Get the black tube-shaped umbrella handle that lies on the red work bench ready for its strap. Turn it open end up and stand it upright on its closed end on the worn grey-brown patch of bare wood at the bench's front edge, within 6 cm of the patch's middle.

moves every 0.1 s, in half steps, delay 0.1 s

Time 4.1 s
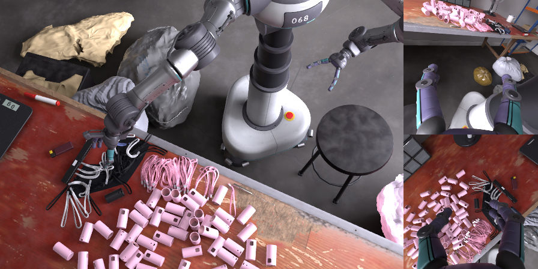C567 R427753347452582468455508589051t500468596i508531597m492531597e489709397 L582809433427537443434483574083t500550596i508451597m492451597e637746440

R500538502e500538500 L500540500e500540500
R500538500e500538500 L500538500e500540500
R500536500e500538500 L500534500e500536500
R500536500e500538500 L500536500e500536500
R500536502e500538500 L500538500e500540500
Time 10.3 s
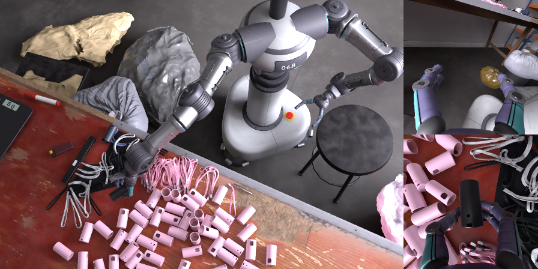C567 R428817343457584465444506583023t500483596i508518597m492517596e484775396 L577855420425525438435488575075t500544596i508457597m492457597e636797438

R610442503510450495500 L477440429479496511500
R614450501510448497500 L480446437481496509500
R616456503508446497500 L482450441481496509500
R618460502506446498500 L484452445483496509500
R619460504502446498500 L485454449483498509500
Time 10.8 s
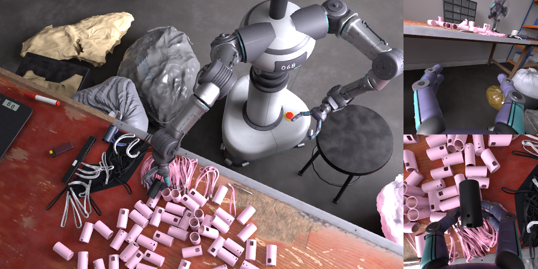C567 R458803343479588457413503549023t500483596i508518597m492517596e500754403 L571840402426505433433495574076t500544596i508457597m492457597e632790434

R619462504500446498500 L487456451485498509500
R619462504498446498500 L487456451484496507500
R619462506496446500500e540472535 L487456453484496507500
R617462509494446500500e540476535 L487458455485496509500
R617462509492446501500 L489458455485496509500
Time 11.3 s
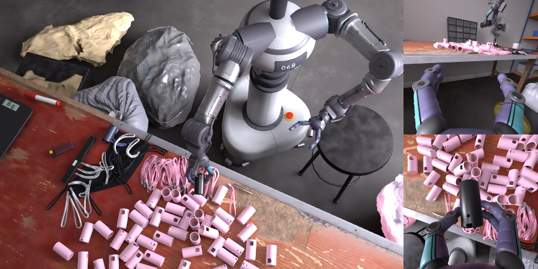C567 R490793344502587451400503501023t500483596i508518597m492517596e512744413 L567828389427490432432501573076t500544596i508457597m492457597e628787431

R619464508490446501500 L489456453484496507500
R619464508486446501500 L489454453484496507500
R619466510484448501500 L489452451485494509500
R619468512482448501500 L489450449483494509500
R617474512480448501500 L490446445481494511500
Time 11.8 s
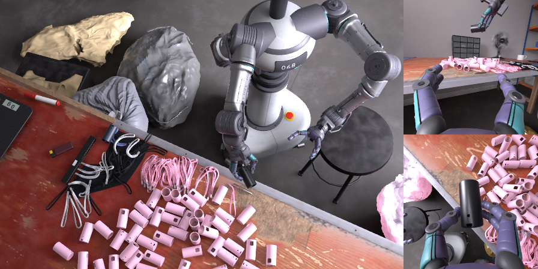C567 R522784346526581448411498454023t500483596i508518597m492517596e519739422 L564815376432474431428505569076t500544596i508457597m492457597e624785429

R617482514478450501500e503494514 L490440439479492511500
R605498513478456501500 L488438437477492512500
R583514511480464499500 L488438437477492512500
R557530508488476499500 L492446444481492511500
R532538506492486501500 L495454454485492511500
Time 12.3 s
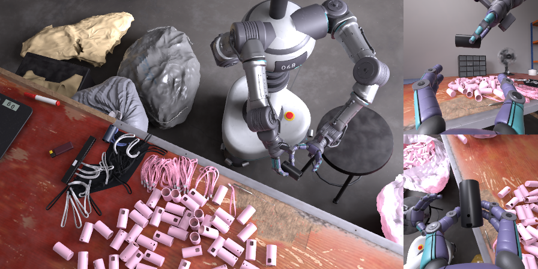C567 R549783349546572448436486424023t500483596i508518597m492517596e521738425 L561799359440454435423511563076t500544596i508457597m492457597e615786424

R514532503 L496468470488494507500
R504516500 L497486486
hold
hold
hold
L489488489500500502500t500496500i500504500m500504500
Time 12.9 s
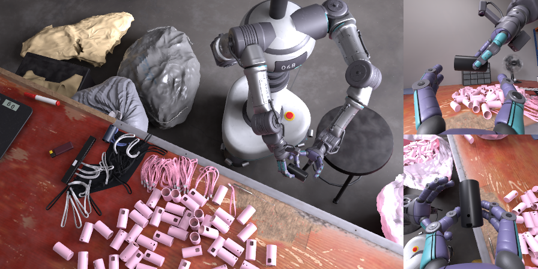C567 R553788349547571448439483422023t500483596i508518597m492517596e520739422 L561794354444447436421512560076t500544596i508457597m492457597e610788422

L478476477500498506500t500495500i500505500m500505500
L476474473500498506500i500505500m500505500
L481478479t500497500i500505500m500505500
L487486487500500502500i500505500m500505500
L493492492t500498500i500505500m500505500
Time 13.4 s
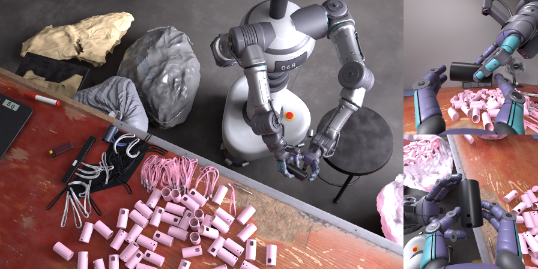C567 R552788349547571448439484422023t500483596i508518597m492517596e520739422 L557789349446446435420509559065t500539596i508463597m492463597e604789421

Lt500498499i500505500m500505500
Lt500497499i500505500m500505500
Lt500497500i500505500m500505500
Lt500496500i500505500m500505500
Lt500496500i500501500m500505500
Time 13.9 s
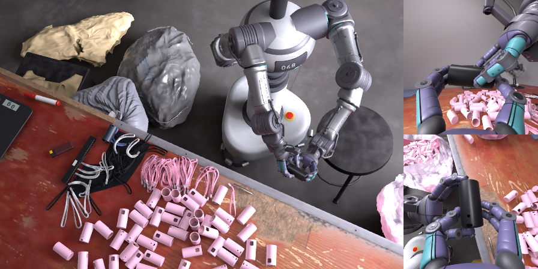C567 R552788349547571448439484422023t500483596i508518597m492517596e520739422 L556788348447446435420508559054t500535596i508469597m492470597e602789421

Lt500501500m500505500
Lt500495500i500504500m500503500
Lt500489500i500509500m500505500
Lt500484499i500512499m500508499
Lm500509499
